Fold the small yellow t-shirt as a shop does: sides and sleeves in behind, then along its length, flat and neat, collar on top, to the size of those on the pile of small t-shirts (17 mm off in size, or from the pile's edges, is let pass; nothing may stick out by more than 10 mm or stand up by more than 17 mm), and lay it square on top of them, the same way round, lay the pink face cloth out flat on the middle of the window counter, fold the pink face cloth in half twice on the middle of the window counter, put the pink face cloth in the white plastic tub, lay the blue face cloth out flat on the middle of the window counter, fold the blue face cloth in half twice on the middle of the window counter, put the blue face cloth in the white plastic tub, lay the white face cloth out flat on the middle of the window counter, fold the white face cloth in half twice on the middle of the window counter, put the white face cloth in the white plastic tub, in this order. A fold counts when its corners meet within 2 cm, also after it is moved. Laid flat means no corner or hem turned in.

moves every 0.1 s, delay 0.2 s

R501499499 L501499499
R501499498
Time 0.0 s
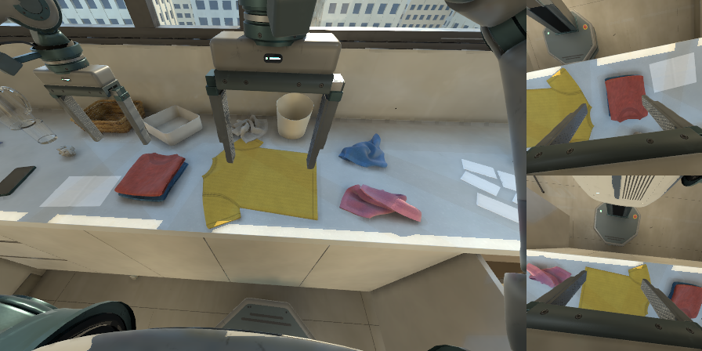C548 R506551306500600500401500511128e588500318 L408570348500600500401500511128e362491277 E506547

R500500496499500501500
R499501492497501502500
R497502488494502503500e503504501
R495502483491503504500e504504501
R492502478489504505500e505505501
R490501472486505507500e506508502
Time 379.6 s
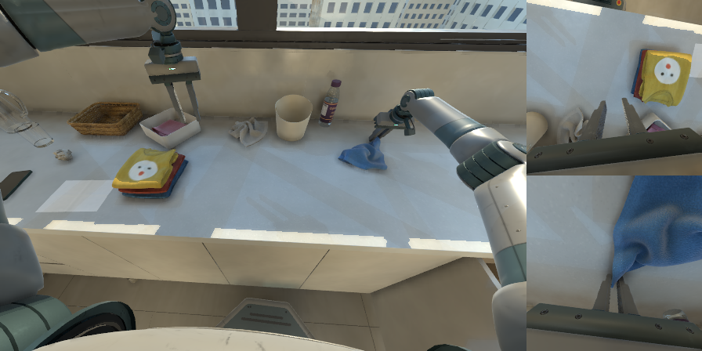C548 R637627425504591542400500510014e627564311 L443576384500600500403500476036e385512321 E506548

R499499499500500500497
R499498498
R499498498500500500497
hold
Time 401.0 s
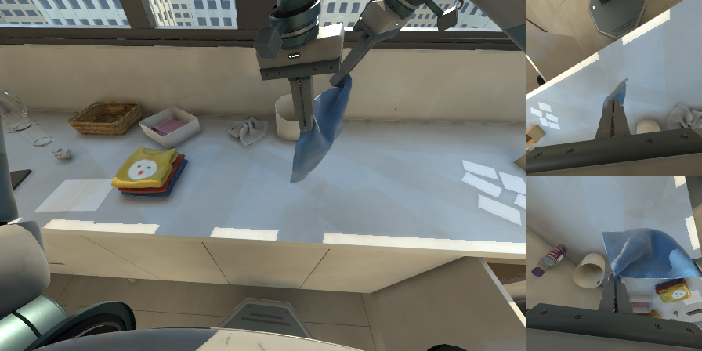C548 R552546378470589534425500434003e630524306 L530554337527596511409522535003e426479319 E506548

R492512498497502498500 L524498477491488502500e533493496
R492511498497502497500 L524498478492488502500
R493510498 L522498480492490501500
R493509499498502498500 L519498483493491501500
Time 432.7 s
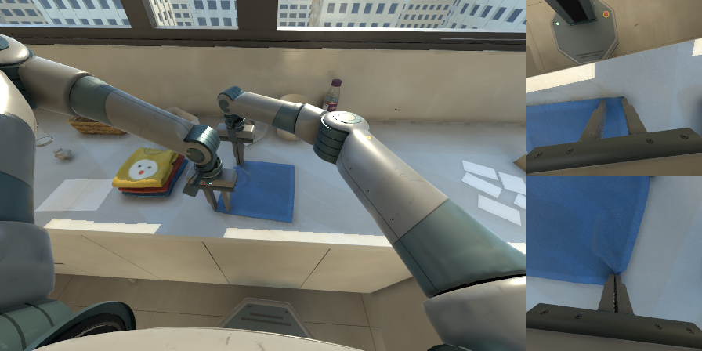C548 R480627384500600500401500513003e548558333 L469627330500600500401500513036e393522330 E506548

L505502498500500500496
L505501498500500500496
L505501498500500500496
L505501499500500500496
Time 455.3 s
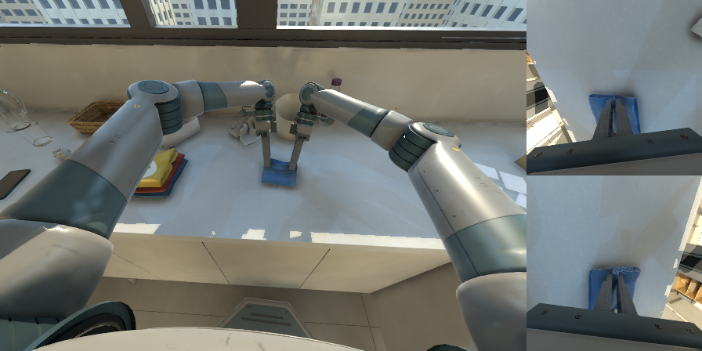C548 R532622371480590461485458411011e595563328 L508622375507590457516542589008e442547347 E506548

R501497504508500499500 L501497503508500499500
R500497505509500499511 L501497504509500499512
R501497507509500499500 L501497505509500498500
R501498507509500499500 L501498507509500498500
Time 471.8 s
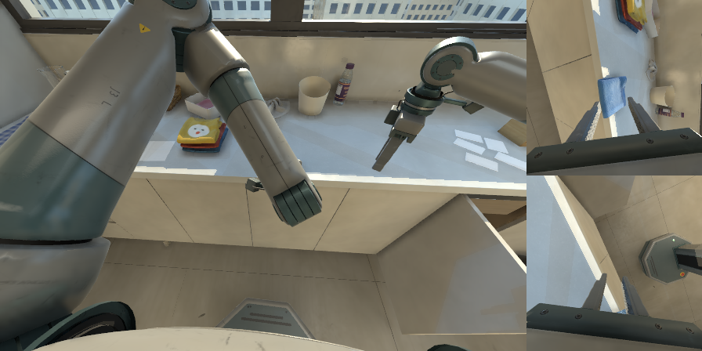C548 R590591344500600500441500419035e650541287 L520604346504561579503421561064e469508335 E506548

hold
hold
hold
L500502501501500500500
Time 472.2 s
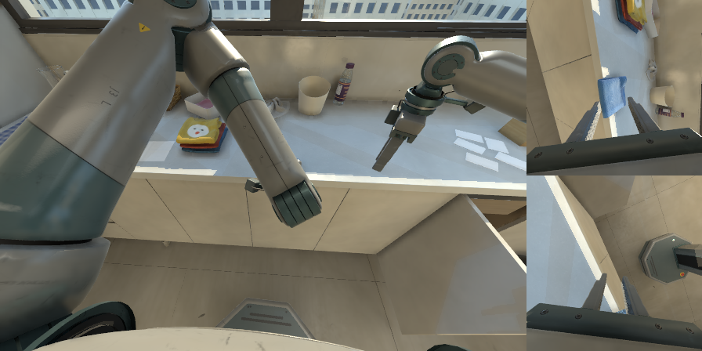C548 R590590344500600500441500419035e651541287 L520603346504561579503421561064e469507335 E506548

L500505501501500500503
L501508502502500500500
L502510503502500500500
L502511504503500500500
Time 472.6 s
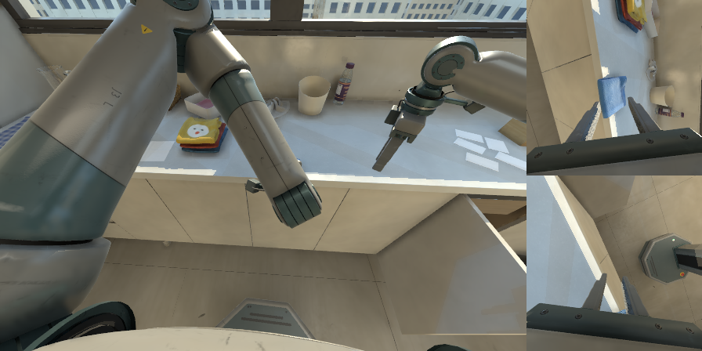C548 R590591344500600500441500419035e650541287 L520604346504561579503421561067e469508335 E506548

L503512505503500499500
L502514505503501499500
L502515506503501500500
L502515507504501500500
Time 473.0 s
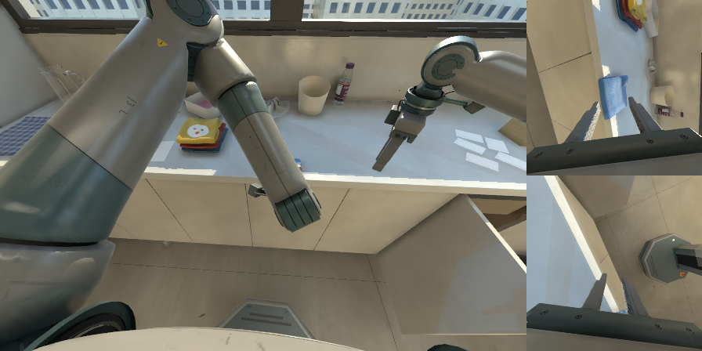C548 R590591344500600500441500419035e650541287 L521608347504559581503419559067e472512336 E506548

L502516507504500500500
L501517508504500499500
L500519508e507517503
L500520509502500500500
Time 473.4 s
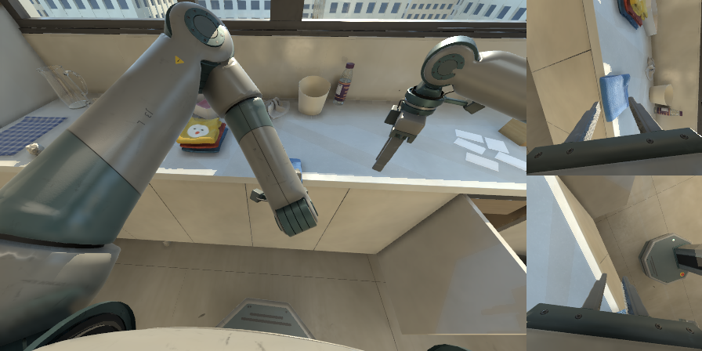C548 R590591344500600500441500419035e650541287 L522614350505555583503417555067e475518337 E506548

L500521509
L500520510e494525508
L500518511e484528512
L499514513
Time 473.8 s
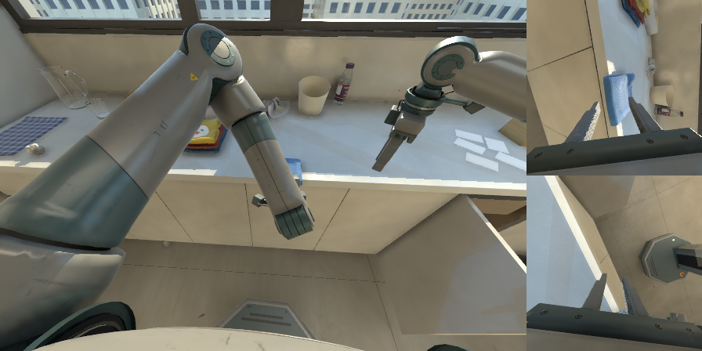C548 R590591344500600500441500419035e650541287 L523621353505553585503415553067e478524338 E506548

L499509516
L500504520
L500502521
L500501518
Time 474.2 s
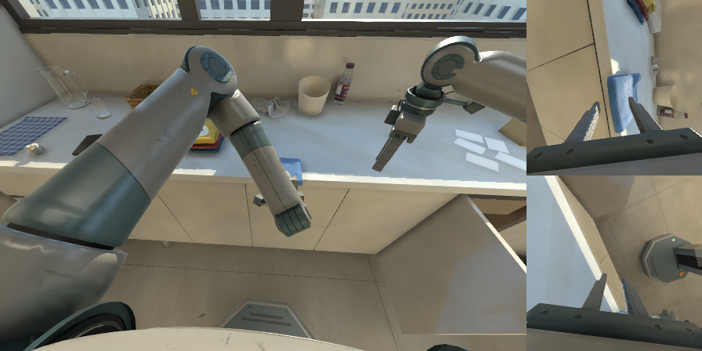C548 R590591344500600500441500419035e651541287 L523626358505553585503415553067e474532341 E506548

L499499513500500499490
L499495507
L499492503500500500492
L500491499
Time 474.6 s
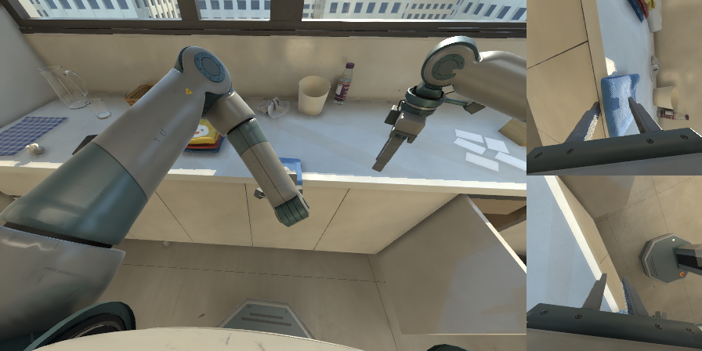C548 R590591343500600500441500419035e650541287 L523627364505553585503415553056e471532342 E506548

L500492498500501500494
L499493497
L499494497
hold
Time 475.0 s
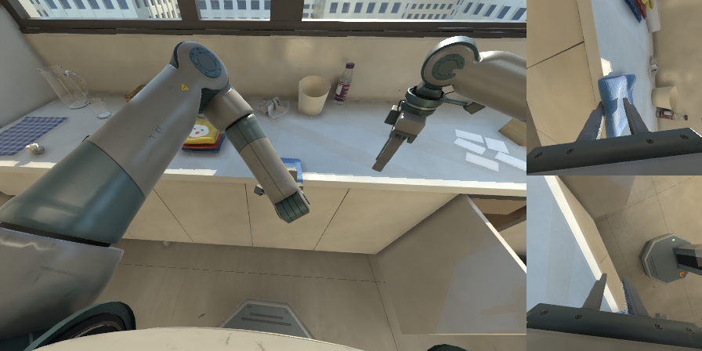C548 R590591343500600500441500419035e650541287 L523625365505553585503415553042e470530342 E506548

hold
hold
hold
L499500498500500500497
L499501497
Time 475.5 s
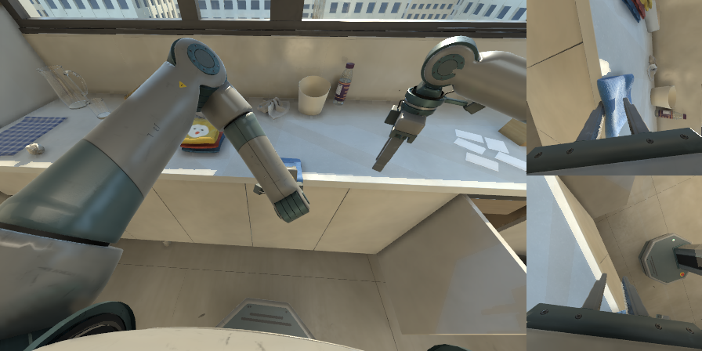C548 R590591344500600500441500419035e650541287 L523623365505553585503415553042e469529342 E506548

L499503497500500500497
L499504496
L498504496500499500497
L498503496
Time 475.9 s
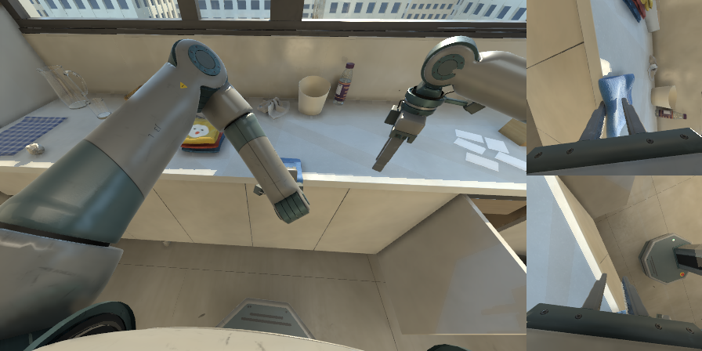C548 R590591343500600500441500419035e650541287 L523624364505553585503415553036e469529342 E506548

L499503497500500500497e504502499
L499503497
L499502498500500500497
hold
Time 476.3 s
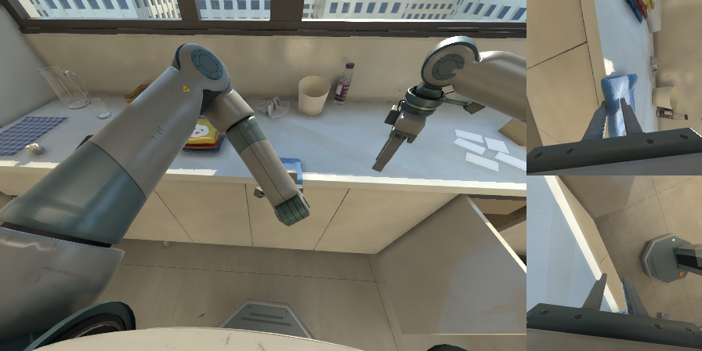C548 R590591343500600500441500419035e650541287 L523625363505553584503415553030e470531342 E506548

L499499499500500500497
hold
L499499499500500500497
hold
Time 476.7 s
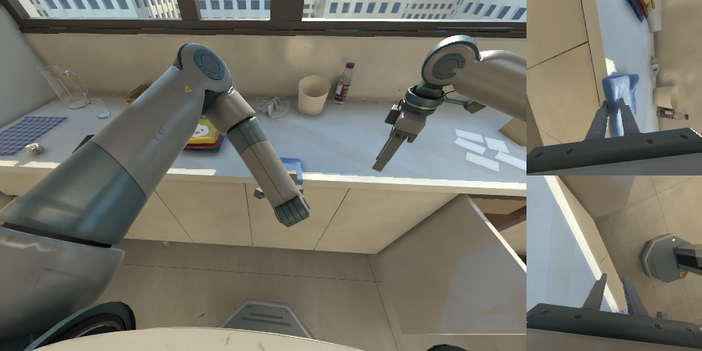C548 R590590344500600500441500419035e650540287 L523626363505553584503415553024e471531341 E506548

L499499499500500500497
hold
L499499499500500500497
hold
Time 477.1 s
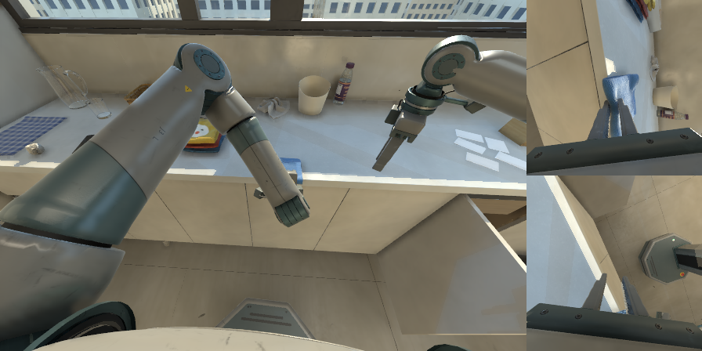C548 R590590344500600500441500419035e650540287 L523626363505553584503415553019e471531341 E506548

L499499499500500500497
hold
L499500499500500499497
hold
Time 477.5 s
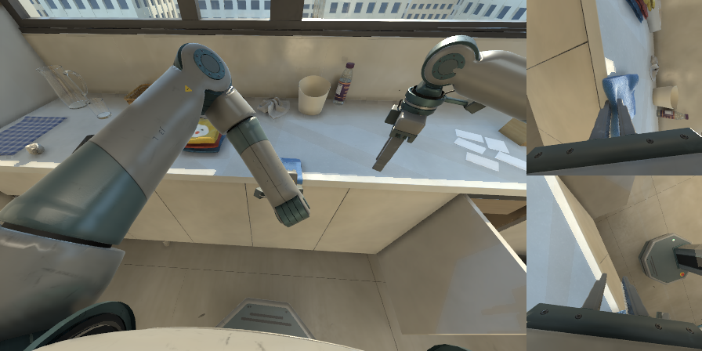C548 R590590344500600500441500419035e650541287 L523626363505553585503415553015e471530341 E506548

L498500499500500500497
hold
L499499499500500500497
hold
L499499499500500500497
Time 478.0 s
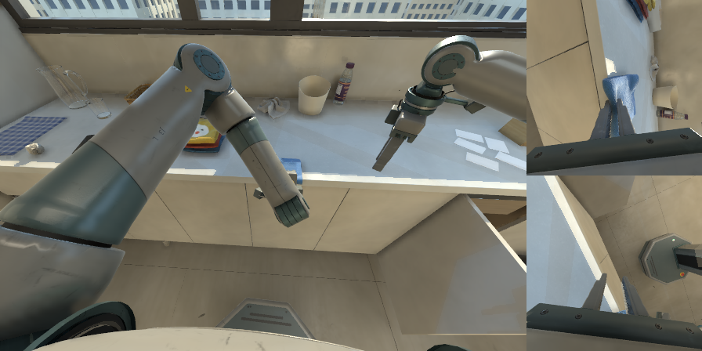C548 R590590344500600500441500419035e650541287 L523626363505553585503415553013e471531341 E506548

hold
L499500499500500500497
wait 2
L499492500
L499485501499500501500
L499477503499501501497
L499473504498501501497
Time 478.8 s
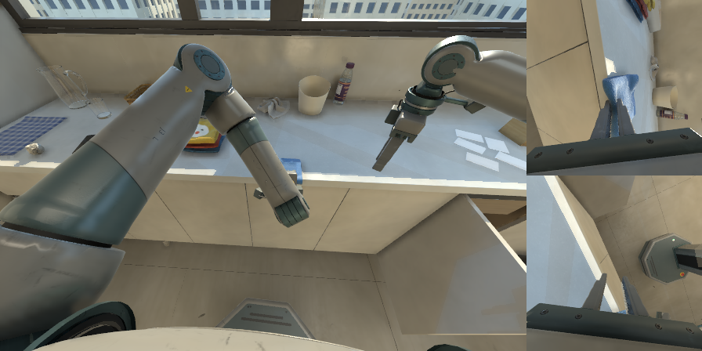C548 R590590344500600500441500419035e650541287 L523625363505553585503415553013e471530341 E506548

L499470505498502500500e485471496
L497468507497503500497e480468495
L495466510497504499500e472466495
L491465512496504499500
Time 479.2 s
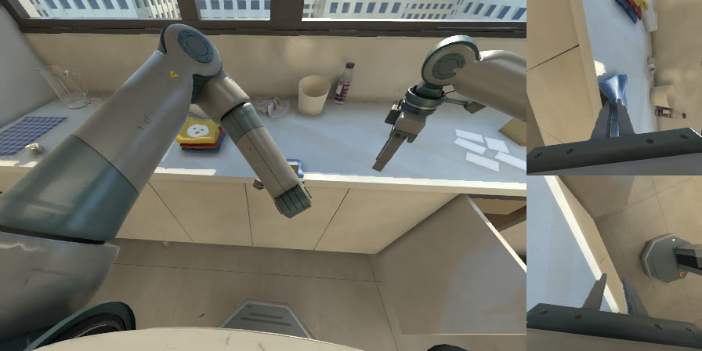C548 R590590343500600500441500419035e650541287 L523618364505555583505416555013e467523341 E506548

L488464515496505499500
L486463517496505499500
L485463517496505499500
L486463517496505499500e457469487
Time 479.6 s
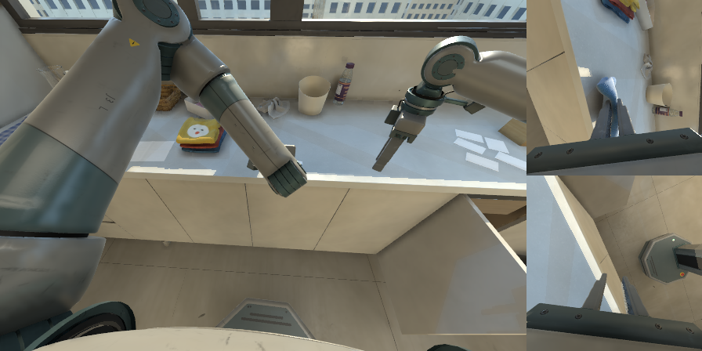C548 R590591343500600500441500419035e650541287 L521606368509558581507419558013e456511339 E506548

L486463516497506500500
L487465516497506501500
L487467515497506501500
L487469514497505501500
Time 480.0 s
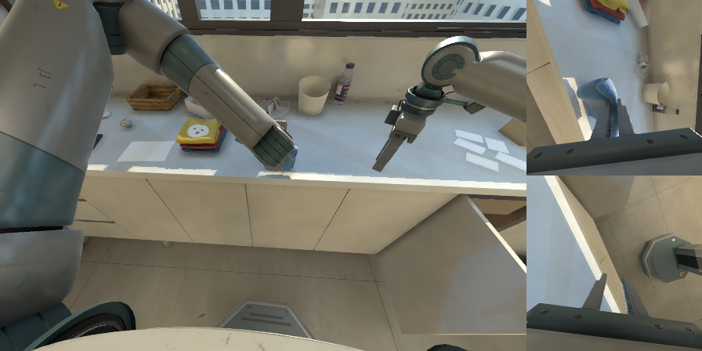C548 R590591343500600500441500419035e651541287 L517594374515562577510422561013e441500335 E506548

L487471513497505501500
L488474512498504501500
L489477511498504501500
L491481509498503501500
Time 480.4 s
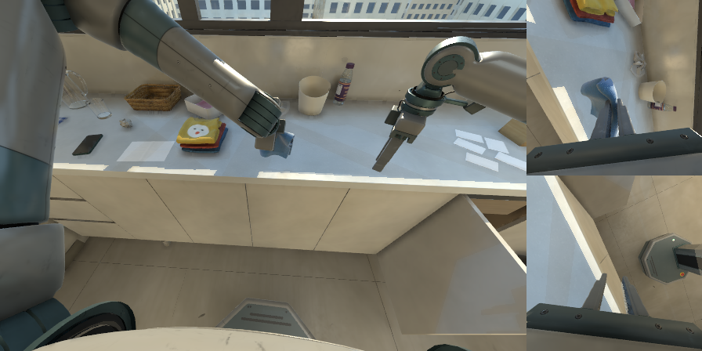C548 R590591343500600500441500419035e651541287 L513584380518565574515424563013e430493330 E506548

L493487505e490492492
L496493502500501500500e496496496
hold
hold
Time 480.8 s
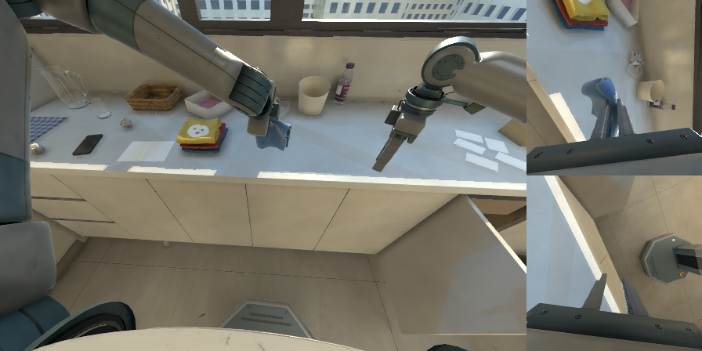C548 R590591343500600500441500419035e651541287 L510577383520567571518426564013e423489326 E506548

hold
B501500500
B505502500
B513504500
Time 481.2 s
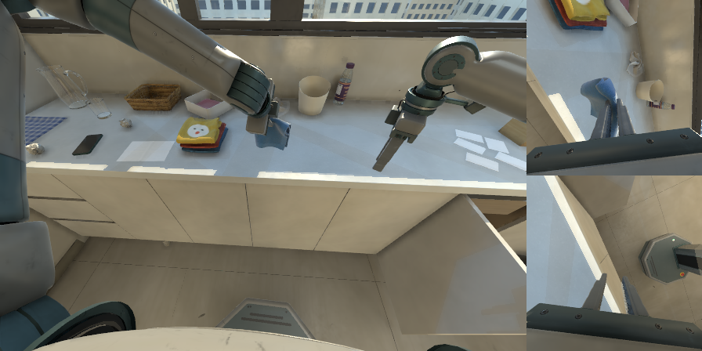C548 R590591343500600500441500419035e651541287 L510577384521567571518426564013e423488325 E506548

B523507500
R498500502 B532510500
B540512499
B546514499
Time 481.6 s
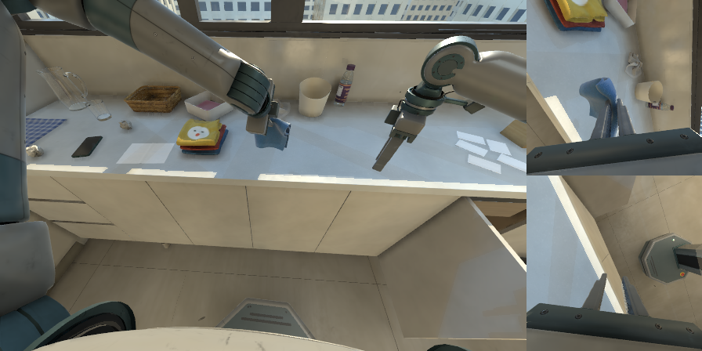C548 R590590344500600501441500419035e650541288 L510576384521566572518425564013e423489327 E506548

B550516500
B552517500
B553517499
B554516499
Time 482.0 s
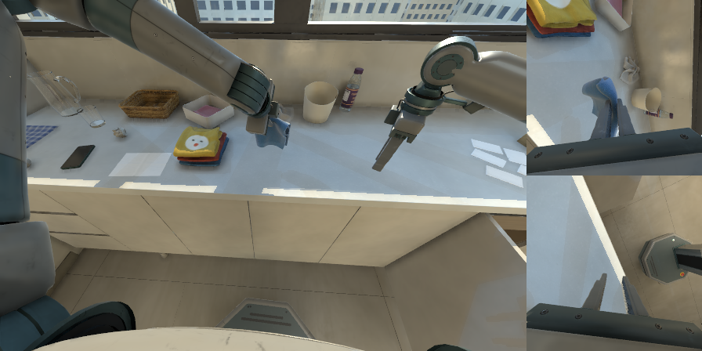C548 R590591344500600500441500419035e650541287 L510577384521567572518426564013e423489325 E506548

B552516500
B548515500
B543514500
B537511499
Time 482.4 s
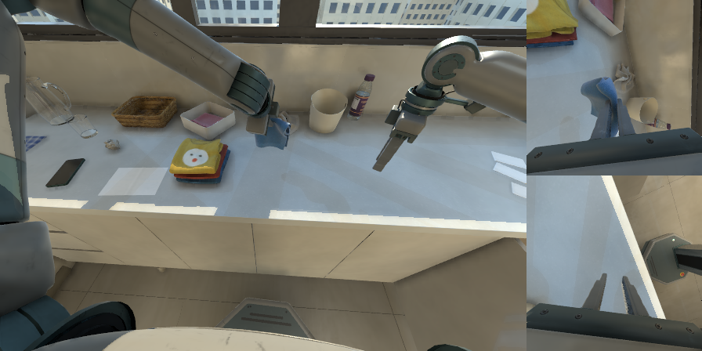C548 R590591343500600500441500419035e651541286 L510577384521567572518425564013e423488325 E506548

B529509500
B521507500
B512504500
hold
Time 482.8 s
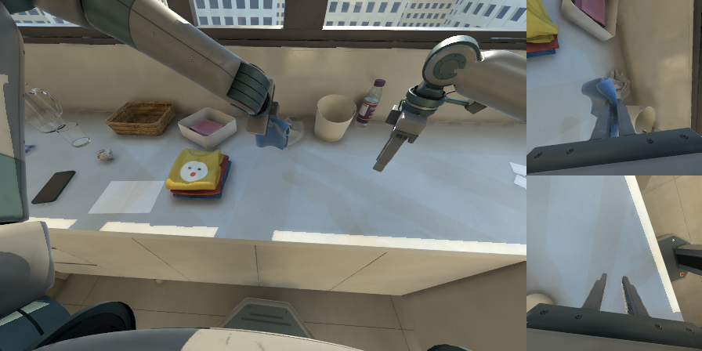C548 R590590343500600500441500419035e651540285 L510577383521567571518426564013e423488324 E506548

hold
hold
hold
hold
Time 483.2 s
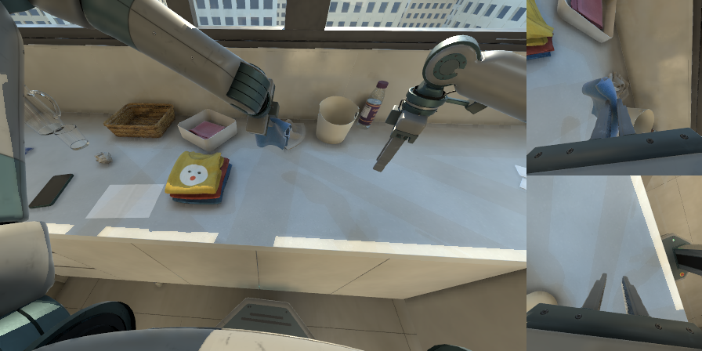C548 R590590343500600500441500419035e651540286 L510577383521567572518425564013e423488325 E506548

hold
hold
hold
hold
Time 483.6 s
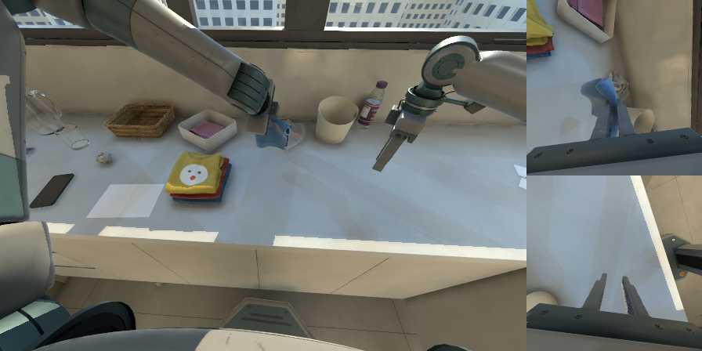C548 R590591344500600500441500419035e651541286 L510577384521567571518426564013e423488325 E506548

L499499499
hold
hold
hold
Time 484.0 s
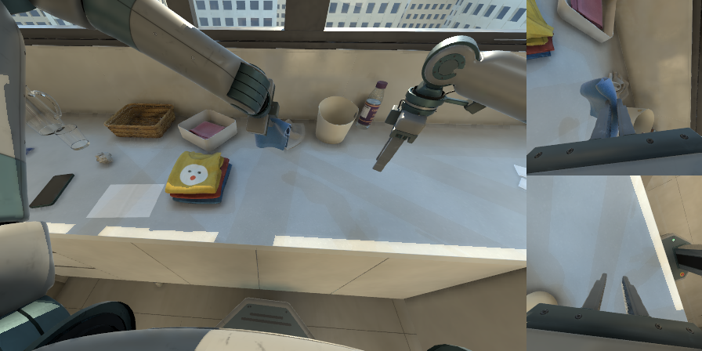C548 R590590343500600500441500419035e651541287 L510577384521567572518425564013e423488325 E506548

hold
hold
hold
hold
